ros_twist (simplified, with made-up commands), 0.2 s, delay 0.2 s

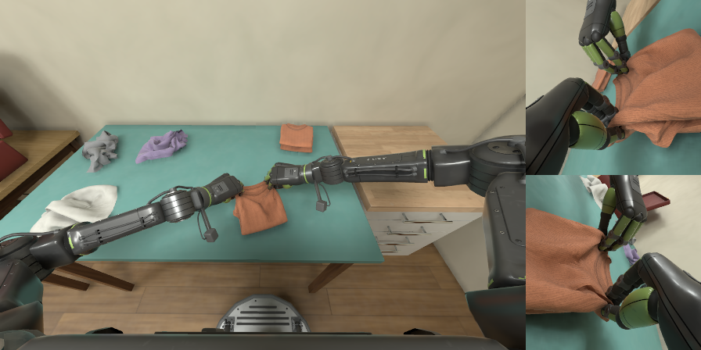R 495 -31 869, 35 33 -88, -1 94 35, 2, tips 14 35 125, 21 52 126, 5 51 126, -12 47 122, -28 49 109. L 460 92 868, 48 -9 -87, -49 80 -35, 1, tips 14 -38 126, 21 -56 126, 4 -53 128, -13 -47 122, -27 -49 109. Base. Head 0 48. Camera 102 0 1367, 67 0 -74, 0 -100 0

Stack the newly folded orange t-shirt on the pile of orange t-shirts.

right_twist: {linear: {x: -0.037, y: -0.019, z: 0.086}, angular: {x: -0.07, y: 0.31, z: -0.22}}
right_gripper: {position: 0.000}
right_thumb: {thumb_x: 0.000, thumb_y: 0.000, thumb_z: 0.000}
right_index: {index_x: 0.000, index_y: 0.000, index_z: 0.000}
right_middle: {middle_x: 0.000, middle_y: 0.000, middle_z: 0.000}
right_ring: {ring_x: 0.000, ring_y: 0.000, ring_z: 0.000}
right_little: {little_x: 0.000, little_y: 0.000, little_z: 0.000}
left_twist: {linear: {x: -0.006, y: -0.012, z: 0.087}, angular: {x: -0.09, y: 0.30, z: -0.23}}
left_gripper: {position: 0.000}
left_thumb: {thumb_x: 0.000, thumb_y: 0.000, thumb_z: 0.000}
left_index: {index_x: 0.000, index_y: 0.000, index_z: 0.000}
left_middle: {middle_x: 0.000, middle_y: 0.000, middle_z: 0.000}
left_ring: {ring_x: 0.000, ring_y: 0.000, ring_z: 0.000}
left_little: {little_x: 0.000, little_y: 0.000, little_z: 0.000}
cmd_vel: {linear: {x: 0.000, y: 0.000}, angular: {z: 0.00}}
head: {pan: 0.00, tilt: 0.00}
